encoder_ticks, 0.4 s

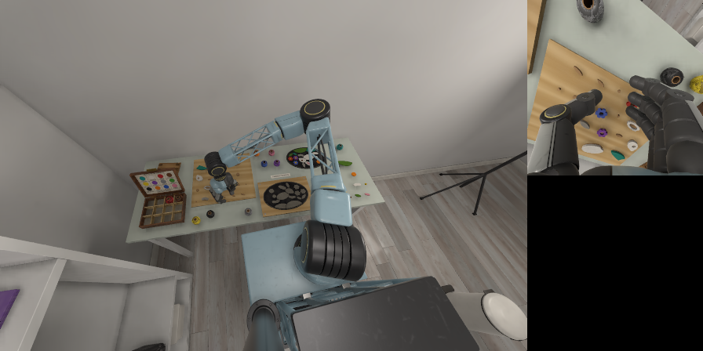R joints 21 87 73 122 -96 73 -14, 497 304 93, 0 1 -100, -43 90 1, 44, tips 0 -35 176, 30 32 178, 0 33 178, -30 32 178. Torso joints 708. Base. Head -12 57. Camera 9 189 985, 53 -11 -84, -20 -98 0
2285,3032,2876,3434,951,2879,1890,44,0,-35,176,30,32,178,0,33,178,-30,32,178,708,0,0,2048,1915,2699

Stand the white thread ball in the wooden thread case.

2421,3012,2848,3526,929,2862,1855,45,0,-35,176,30,32,178,0,33,178,-30,32,178,711,0,0,2048,1915,2699
